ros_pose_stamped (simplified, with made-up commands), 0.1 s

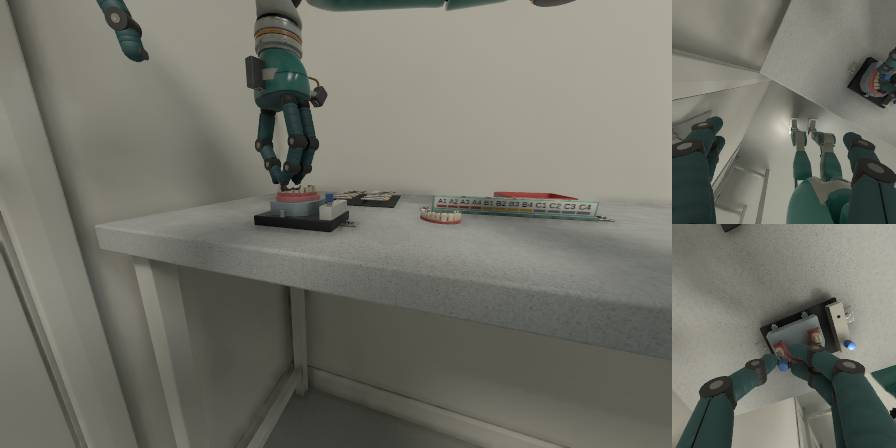R 528 31 71, 0 2 -100, -71 -71 -1, 14, tips 0 -16 146, 12 14 147, -12 15 147. L 452 231 192, 0 0 -100, 0 -100 0, 126, tips 0 75 145, 12 -74 147, -12 -74 147. Base. Camera 186 -10 78, 96 -10 -24, -11 -99 0
right_pose: {position: {x: 0.5276, y: 0.0306, z: 0.0707}, orientation: {x: -0.924, y: 0.383, z: 0.005, w: 0.006}}
right_gripper: {position: 0.0135}
right_thumb: {thumb_x: 0.0000, thumb_y: -0.0161, thumb_z: 0.1458}
right_index: {index_x: 0.0115, index_y: 0.0142, index_z: 0.1465}
right_middle: {middle_x: -0.0115, middle_y: 0.0149, middle_z: 0.1465}
left_pose: {position: {x: 0.4516, y: 0.2307, z: 0.1925}, orientation: {x: -1.000, y: 0.001, z: 0.000, w: 0.001}}
left_gripper: {position: 0.1261}
left_thumb: {thumb_x: 0.0000, thumb_y: 0.0751, thumb_z: 0.1455}
left_index: {index_x: 0.0115, index_y: -0.0741, index_z: 0.1465}
left_middle: {middle_x: -0.0115, middle_y: -0.0741, middle_z: 0.1465}
base: {forward: 0.0000, left: 0.0000, turn_left: 0.000}

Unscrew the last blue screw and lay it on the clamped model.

right_pose: {position: {x: 0.5255, y: 0.0298, z: 0.0707}, orientation: {x: -0.816, y: 0.577, z: 0.007, w: 0.002}}
right_gripper: {position: 0.0143}
right_thumb: {thumb_x: 0.0000, thumb_y: -0.0155, thumb_z: 0.1458}
right_index: {index_x: 0.0115, index_y: 0.0143, index_z: 0.1465}
right_middle: {middle_x: -0.0115, middle_y: 0.0158, middle_z: 0.1467}
base: {forward: 0.0001, left: 0.0000, turn_left: 0.000}
